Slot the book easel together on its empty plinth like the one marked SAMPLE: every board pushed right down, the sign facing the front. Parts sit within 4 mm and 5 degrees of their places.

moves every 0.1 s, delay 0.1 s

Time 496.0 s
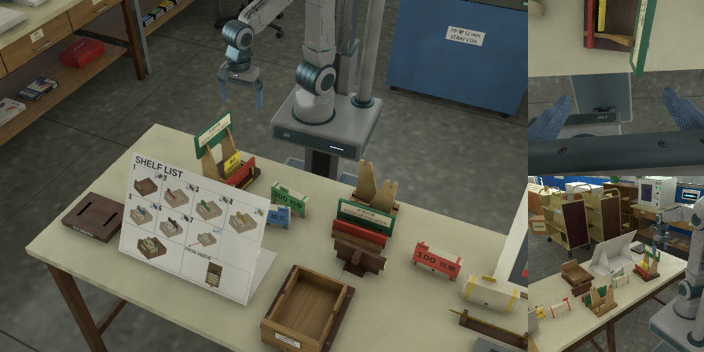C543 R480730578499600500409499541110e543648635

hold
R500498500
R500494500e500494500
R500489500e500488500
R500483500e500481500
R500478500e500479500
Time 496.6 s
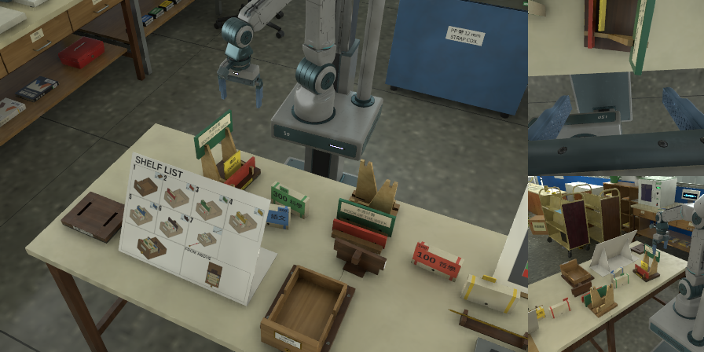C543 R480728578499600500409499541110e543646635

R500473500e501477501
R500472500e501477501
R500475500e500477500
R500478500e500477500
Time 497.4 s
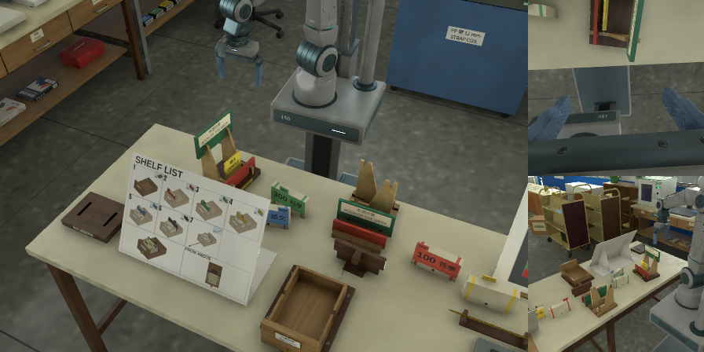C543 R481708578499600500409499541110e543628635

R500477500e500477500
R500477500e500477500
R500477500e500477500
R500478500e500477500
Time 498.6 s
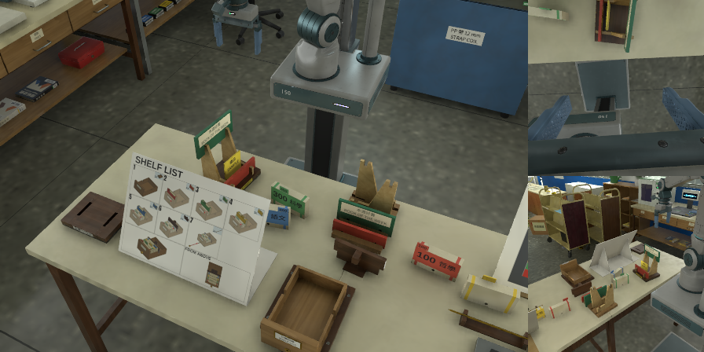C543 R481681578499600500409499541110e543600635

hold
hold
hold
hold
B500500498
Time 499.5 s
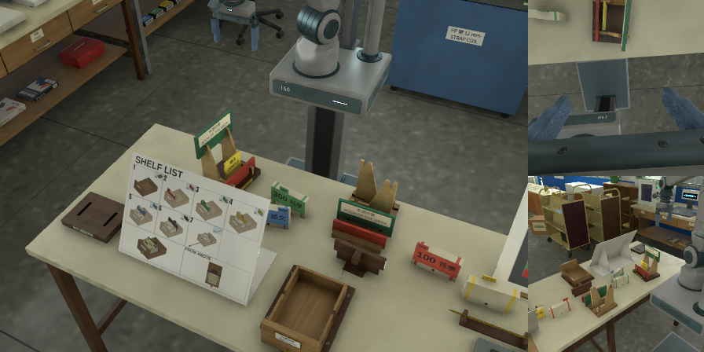C543 R478680580499600500410499544110e542598635

R500500501 B504500440
B504500432
R499500501 B505500425
B505500420
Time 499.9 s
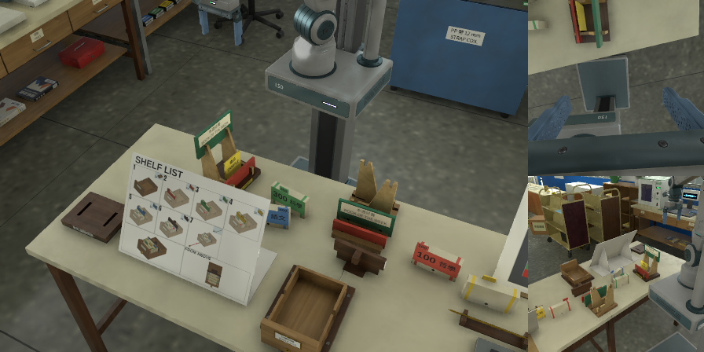C543 R466680592499600500419499559110e539598635

B505500416
B505500414
B506500415
B506500418
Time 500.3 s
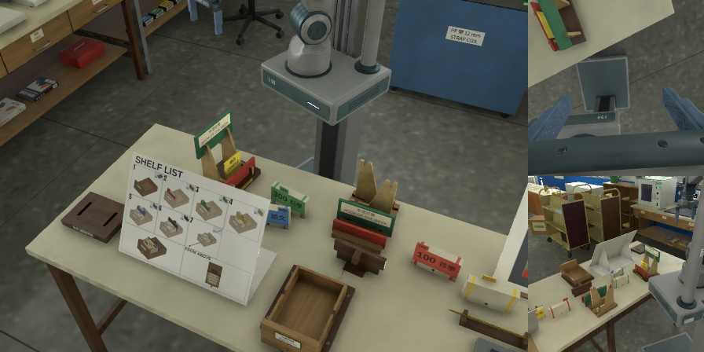C543 R456680609499600500433499574110e535598636

B505500424
B504500431
B504500440
B503500450
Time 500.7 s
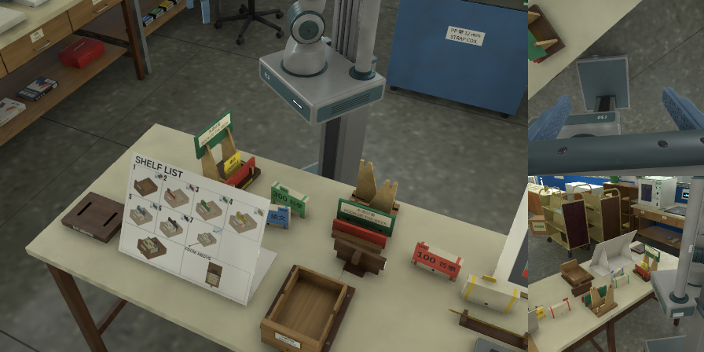C543 R447680630499600500452499588110e532598638

R500500499 B502500462
B502500475
B501500489
R500500499 B504500503
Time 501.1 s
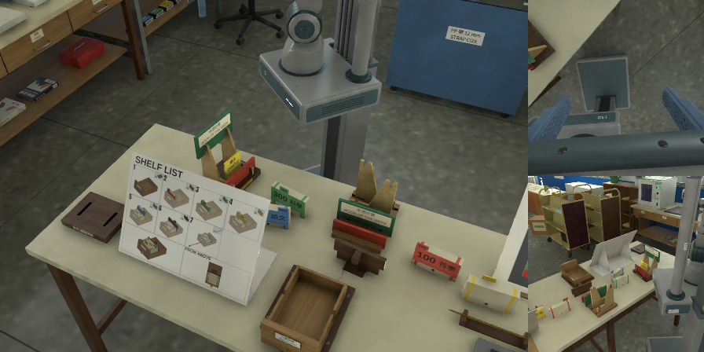C543 R446680640499600500461499592110e530598639

B511500519
R500499499 B521501536
B530501551
R499500498 B538502561
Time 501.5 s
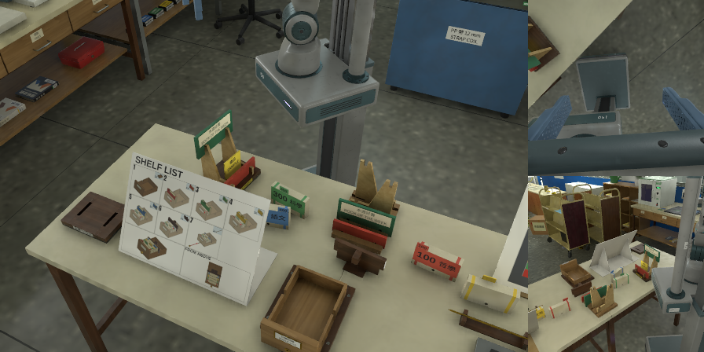C543 R441680631499600500455499589110e527598637

R500500499 B543503569
B547503576
B548503578
B547503575
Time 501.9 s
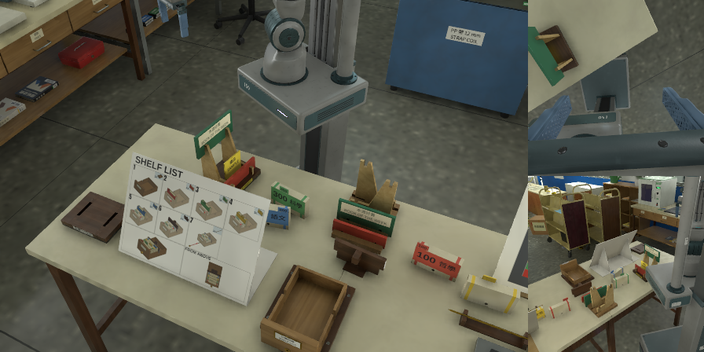C543 R431680602499600500438499579110e514598626

B543503572
R501500500 B538502563
B531502550
B523501536
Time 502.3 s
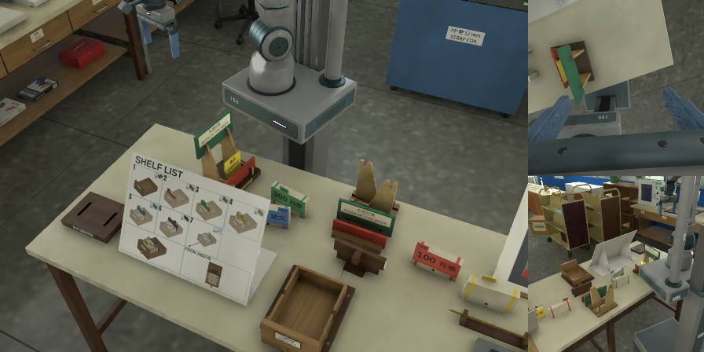C543 R426680573499600500424499565110e503598611

B513501521
R500499502
hold
hold
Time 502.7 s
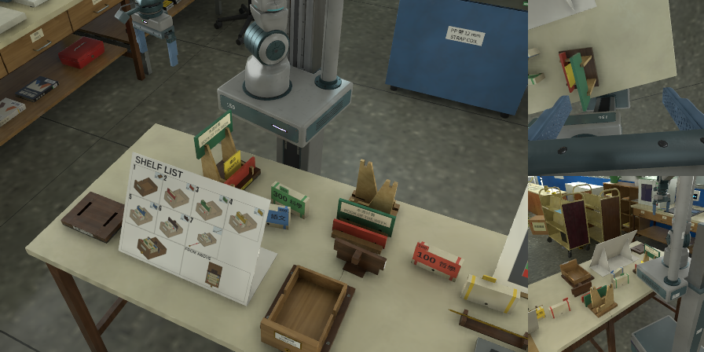C543 R426680565499600500421499561110e500598605

R500500500
hold
hold
R508502496500500500460 B500500500
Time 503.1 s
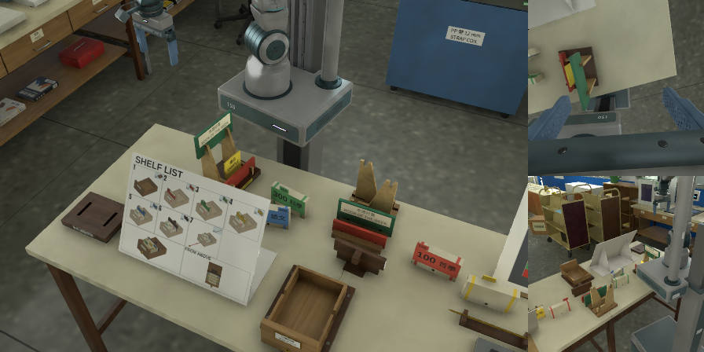C543 R426680565499600500421499561110e500598606

R518504491500499500460
R532507485500496500460
R542509482500493500460
R550512478500489500460
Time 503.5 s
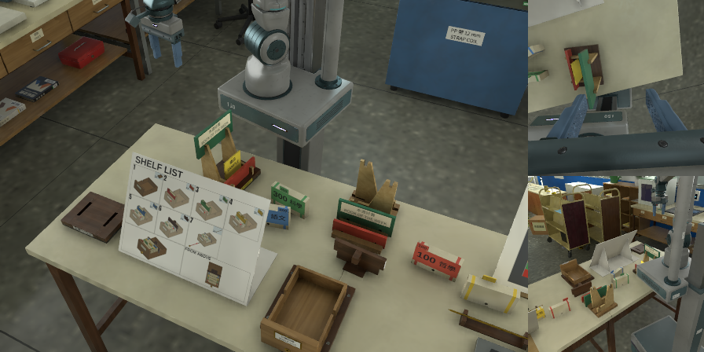C543 R435682561499600500419499559056e503598607

R553513477500485500487
R553513477500482500500
R553512478500480499500
R554512479500479499500
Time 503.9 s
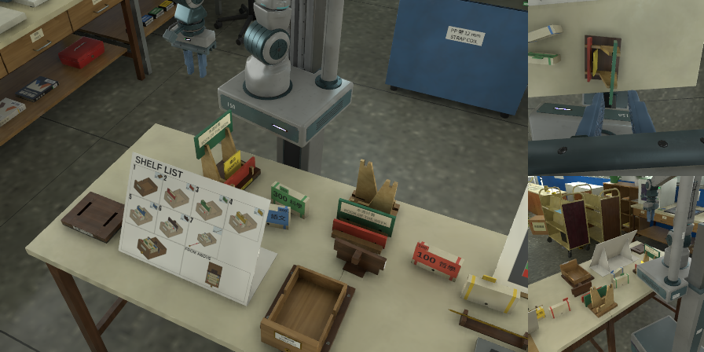C543 R455687551499600500408499540028e511599611

R554513479499479499500
R555513480499479499500
R554513481500479499500
R555513482500479500500
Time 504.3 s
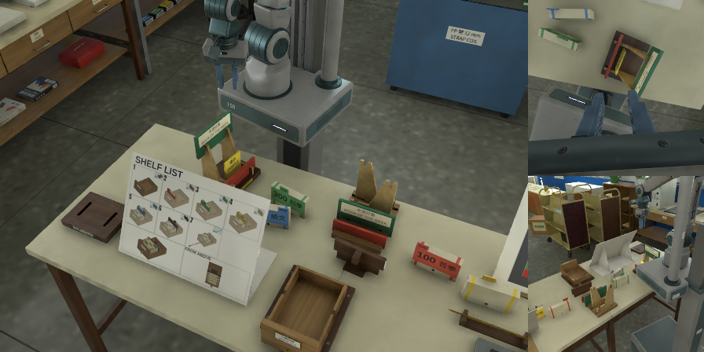C543 R477693543499600500401499512028e513599614

R555513483500480499500
R556513485500480499500
R556513485500479499500
R556513486499479499500
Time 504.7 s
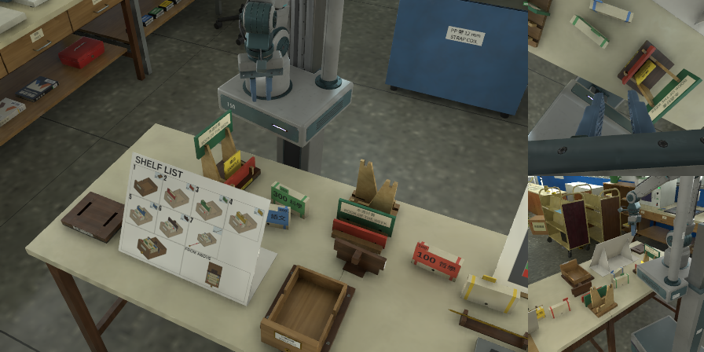C543 R499698536499600500401499483028e511599613

R556513488499479499500
R556514490500479499500
R557515490500479499500
R557515491500479499500
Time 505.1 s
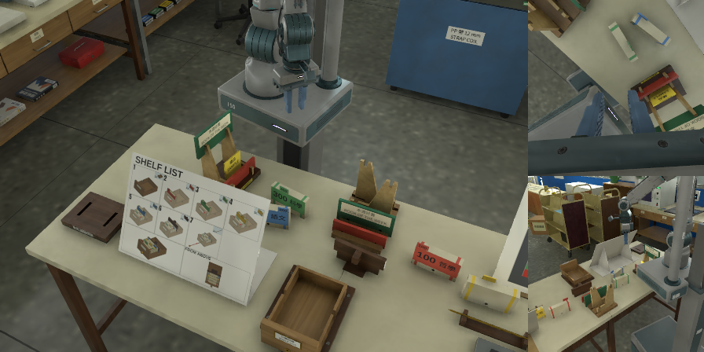C543 R521704531499600500411499455028e507599605

R557516492500479499500
R556517494500479499500
R556518494500480499500e493512445
R556519495500480499500e499516444
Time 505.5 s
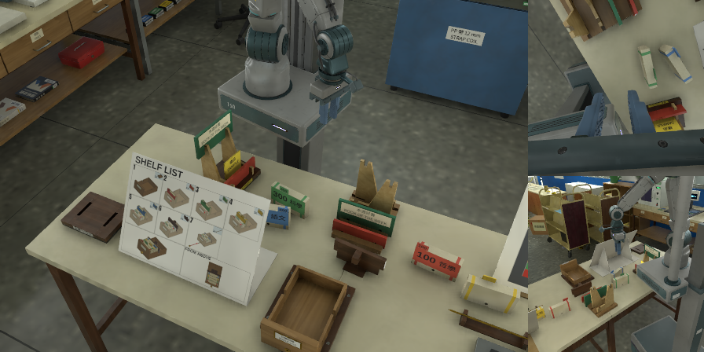C543 R544710527499600500427500431028e502600587

R555521496500480499500e508520445
R554525497500482499500e518523448
R551528497499485499500e524525452
R543533497499490500500
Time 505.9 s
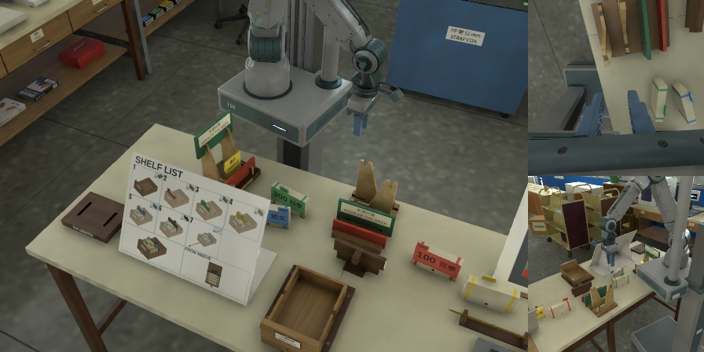C543 R566719525500600500448500415028e505608565

R532535498500494500500
R519532500
R507524500
R500513500
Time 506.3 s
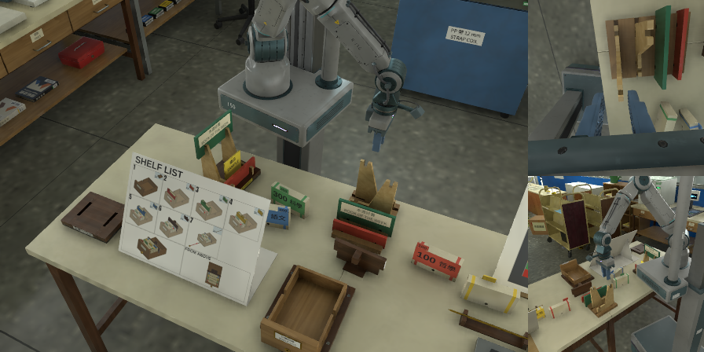C543 R578733524499600501455500411028e515618550

hold
hold
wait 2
R499507499499499500500
R498515499
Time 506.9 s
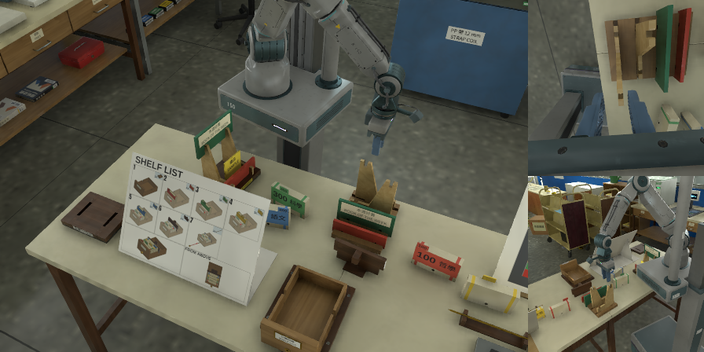C543 R578735524500600500455500411028e516619549

R497526499
R496533499499500500500
R497540499
R498544500
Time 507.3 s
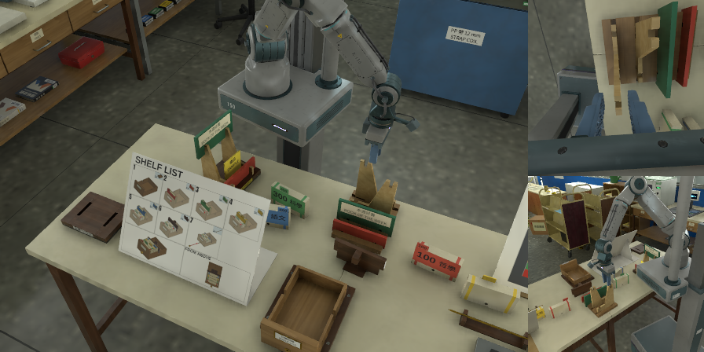C543 R577744524500600499455499410028e519623545

R498543500
R498537500
R499527500
R500519500
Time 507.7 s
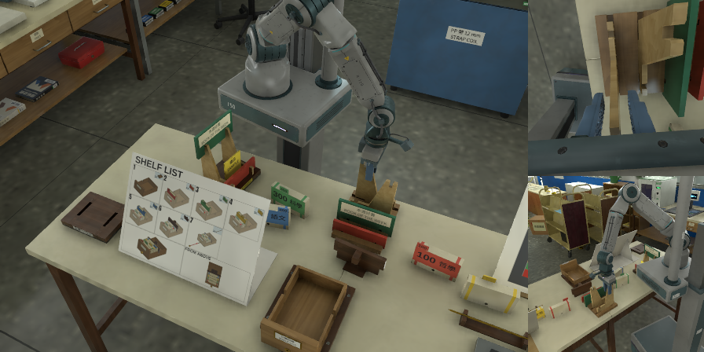C543 R576760523500600499456499410028e527631539

R500509500e504507496
Re500503498
hold
R499500500500500501472
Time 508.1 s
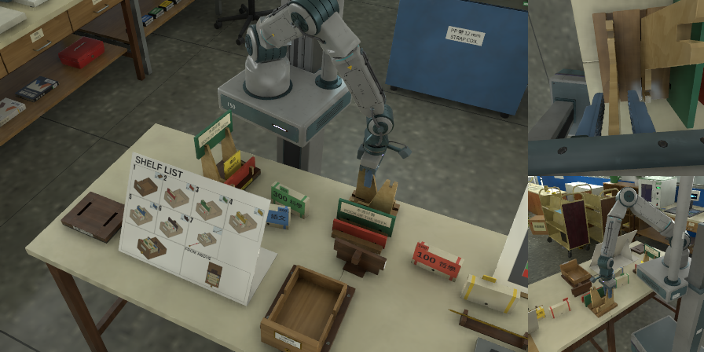C543 R576766523500600499456499410028e529635537

R500500500
hold
hold
hold
hold
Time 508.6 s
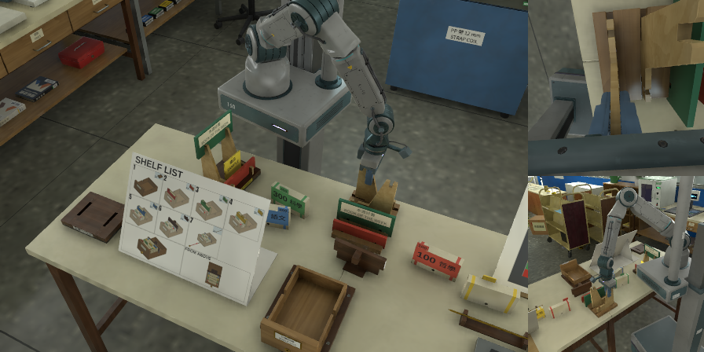C543 R576765524499600499456499410009e529635537

R500490500
R500479500
R500464500
R499455500
R495447501
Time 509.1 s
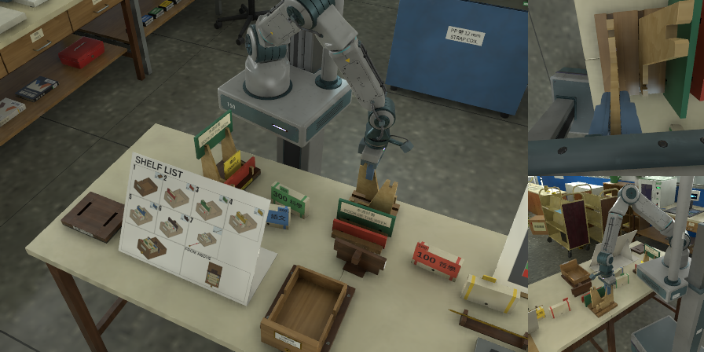C543 R576758523499600498455498410009e525630540

R488446501500500499500
R473452500500501499500
R460461499500503500500
R450468498500505500500
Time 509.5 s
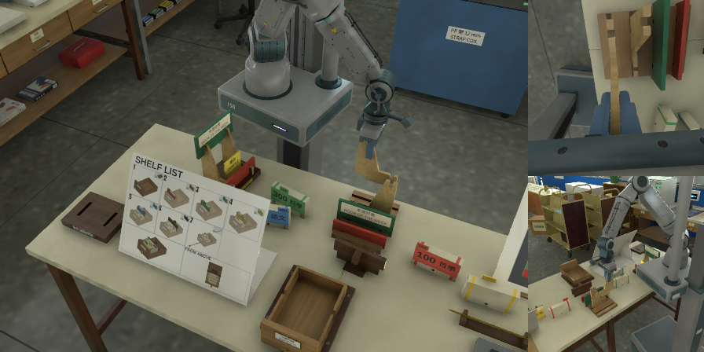C543 R571737524500600498455498411009e514618550

R448472498500506500500
R446474499500508500500
R445476499500510501500
R444478498500511501500
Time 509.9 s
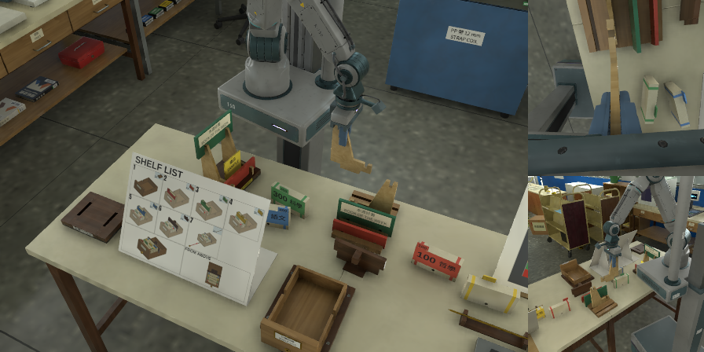C543 R550726524500600498448498415009e500608565

R444479498501512500500
R444479498501512500500
R443480498500512500500
R443481498500512501500
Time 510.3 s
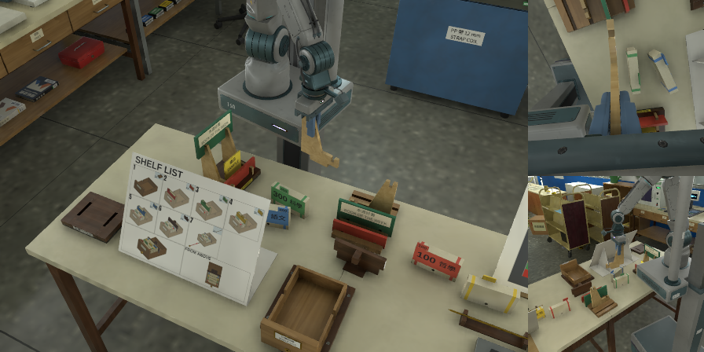C543 R528717523500600499435499424009e496602583

R443481498500512501500
R443481498500512501500
R442482498500512500500
R442483498500512500500
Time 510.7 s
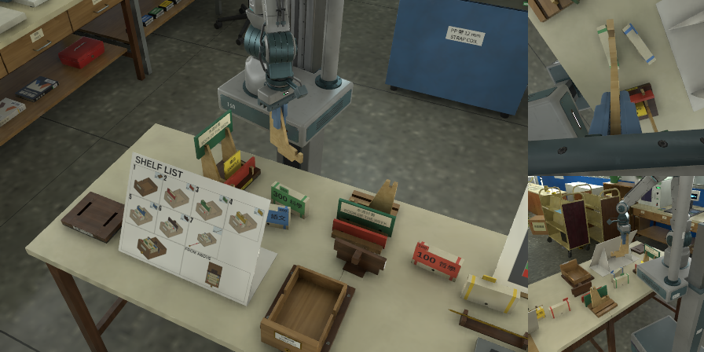C543 R505709523499600499423499436009e499599594

R442483498500511500500
R443483498500511501500
R442483499500512501500
R442484498500512500500
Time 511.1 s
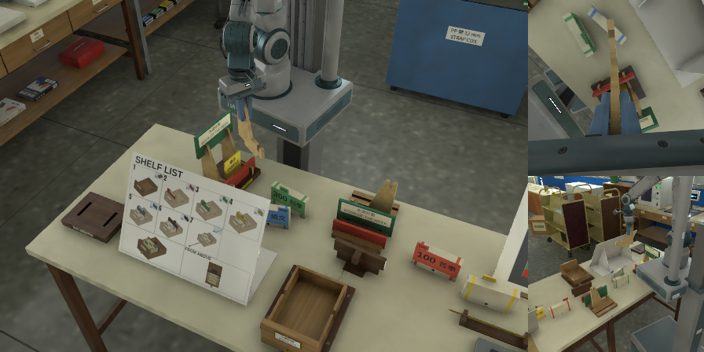C543 R485703523500600499415499448009e498599597

R442484498500512500500
R442485498500512500500
R442486499500512501500
R441488499500512500500
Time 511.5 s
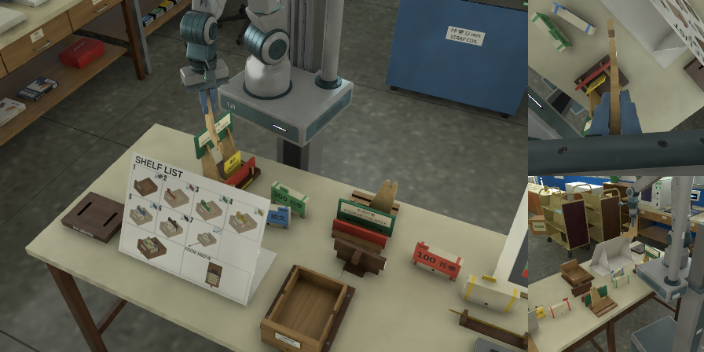C543 R459696523500600499406499465009e492599595

R441490498500512500500
R440492498500512500500
R441493499500512501500
R441496499500512500500
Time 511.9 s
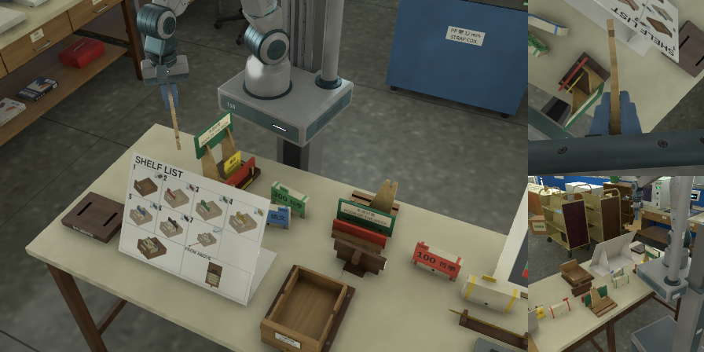C543 R435691523500600499402500481009e481602591

R440498498500512500500
R440503498500512500500
R440506499500511501500e460520488
R442511499500511500500
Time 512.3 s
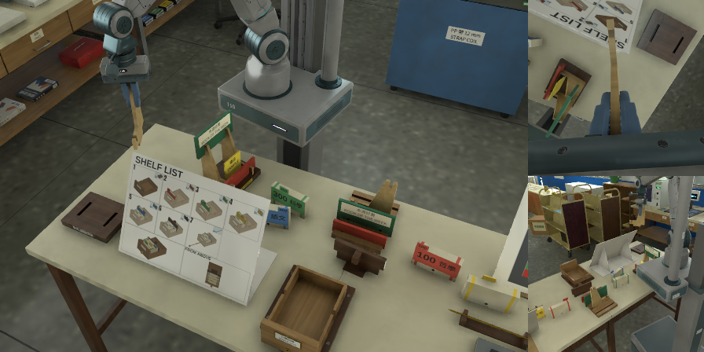C543 R411690522500600500400500498009e466607586

R442515499500512500500
R445522498500512500500
R448528498500512501500
R453535499500512501500
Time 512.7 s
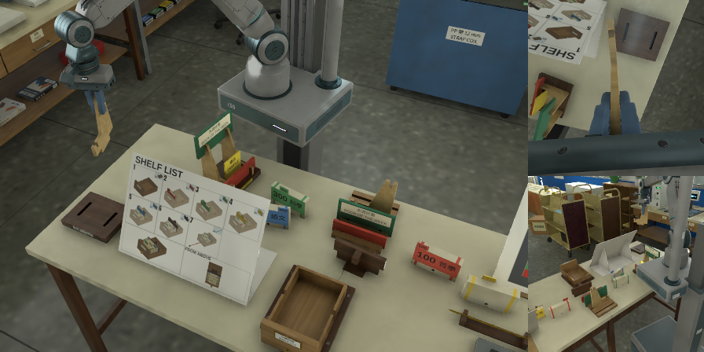C543 R388696522500600500401500514009e450618580

R457540499500512500500
R463546499500512500500
R469550499500511500500
R476554500500510501500
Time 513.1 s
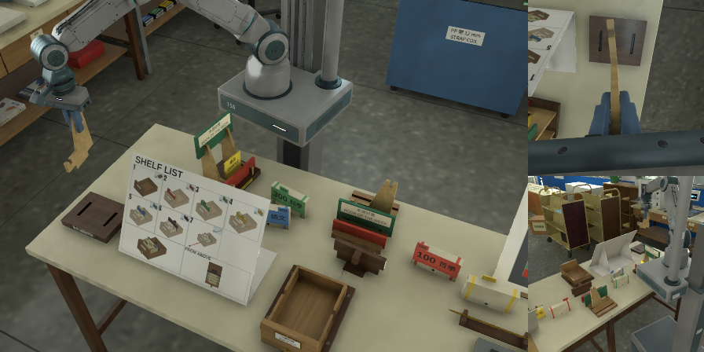C543 R370711522501600500405500530009e436632574

R482556500499509501500
R487557500499507501500
R491557499500505500500
R495555500500503500500
